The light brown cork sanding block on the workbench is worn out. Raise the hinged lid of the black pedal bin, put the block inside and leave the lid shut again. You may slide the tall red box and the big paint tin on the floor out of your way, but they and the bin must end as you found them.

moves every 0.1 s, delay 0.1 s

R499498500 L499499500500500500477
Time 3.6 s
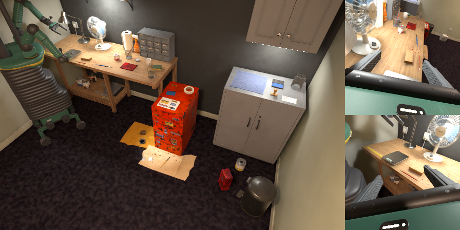C544 R232781758474535590588469537110e208691704 L183773878585546475472501404110e110677853

L501501497
L504505493
L510512486500500501500
L518520478
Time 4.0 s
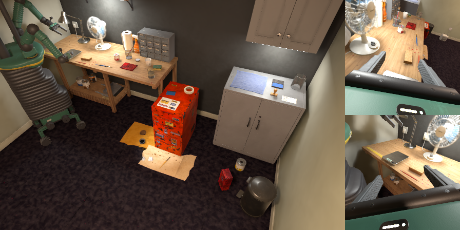C544 R232781758474535590588469537110e208691704 L185775876585546475472501404087e110678853

L524527472501500502500
L528531470501501502500
L530532471501500503500
R498499500 L531533473501500503500
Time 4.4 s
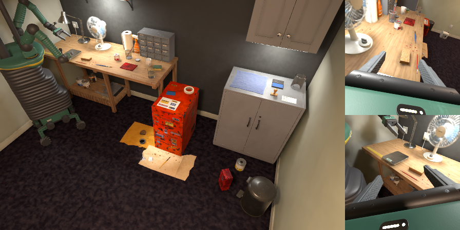C544 R232781758474535590588469537110e208691704 L196787865584549475471501404087e117682856

L532533475
L534534478500500502500
L535535481501500502500
L535535482501500502500
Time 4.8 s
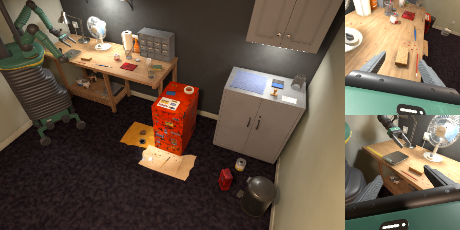C544 R232781757474535590588469537110e208691704 L211802854582552474470500405087e129692860

L536535483
L536536486501499501500
L534535488501499501500
L531532490
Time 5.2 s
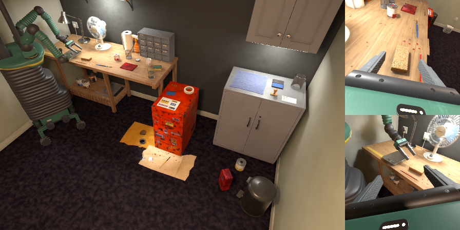C544 R232781757474535590588469537110e208691704 L227818847580554475470500405087e143706862

L524526493
L516517496
L507508499501500500500
L502501500
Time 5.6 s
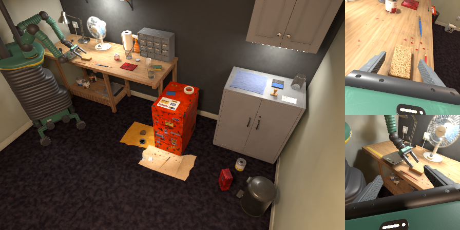C544 R232781757474535590588469537110e208690704 L236829844580554475470500405087e151719860

hold
hold
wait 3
L497497501
hold
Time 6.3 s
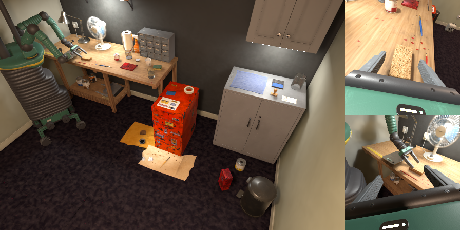C544 R232781757474535590588469537110e208691704 L237829844580555475470500405087e152719860

hold
hold
L502503499
L506509498
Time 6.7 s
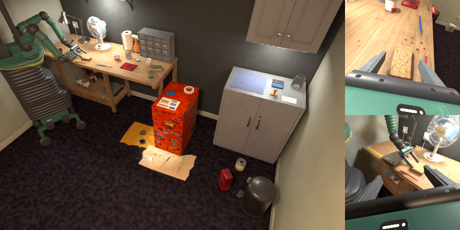C544 R232781757474535590588469537110e208691704 L236829844580554475470500405087e151719860

L510514496
L512516496
L510515496
L507511497
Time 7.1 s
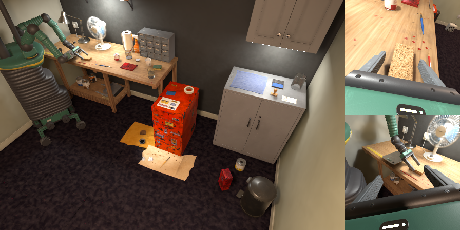C544 R232781757474535590588469537110e208691704 L241834843580554475470500405087e154726859

L504505498
hold
hold
L498499500500500500460
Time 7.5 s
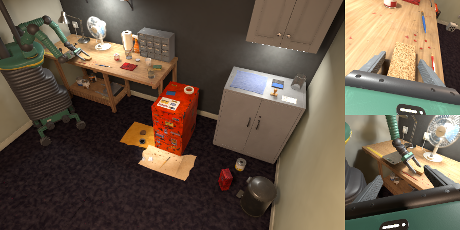C544 R232781757474535590588469537110e208690704 L243838842580554475470500405087e156729858

L498499500500500500460
L498498500500500500460
L499498500500500500460
L499498500500500500490
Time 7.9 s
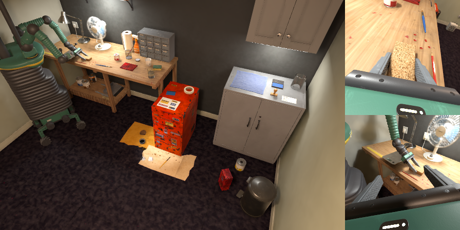C544 R232781757474535590588469537110e208691704 L243838842580555475470500405057e156729858

L499498500499500500490
L498498500499500500490
hold
hold
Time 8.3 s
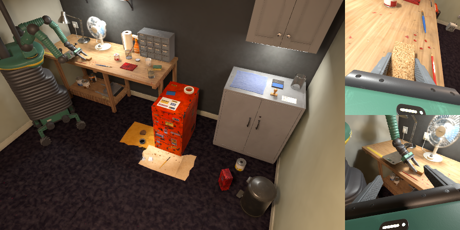C544 R232781757474535590588469537110e208691704 L243838842580555475470500405057e156729859

L499498500
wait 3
R499497506499501501500 L495493501
R498494514497503502500 L491487503e498487499
R497490526495505504500 L484476506
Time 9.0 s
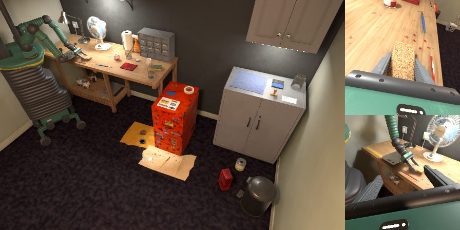C544 R232780759475536590588470536110e207690705 L242837842580555475470500405057e155728859

R497487537493508505500 L476467507
R497485546491509506500 L471460509
R497483550491510507500 L470456510500499500500
R498483550491511508500 L470454510
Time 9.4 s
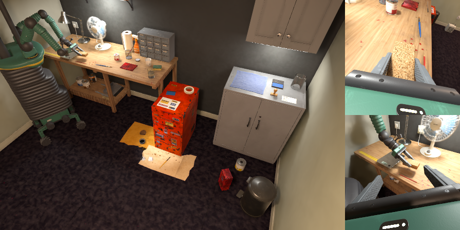C544 R232776776482544588594482529110e202681714 L232823845580555476471500404057e150715860

R498483549490511508500 L471453509500499500500
R498484546491510507500 L472453509500498500500
R498485541492509506500 L473452509500498500500
R498489529494507504500 L473452509500497501500
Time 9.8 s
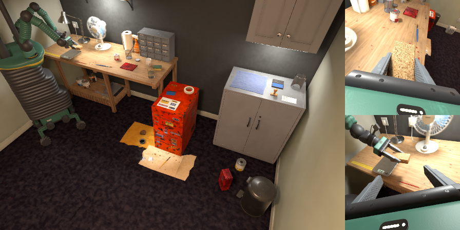C544 R231769796489554583599496516110e192672727 L221804850580555478474500404057e138696857

R499492518497505502500 L473452509500497501500
R500495508499503501500 L474452508500497501500
L475452508500497501500
L476455508500497501500
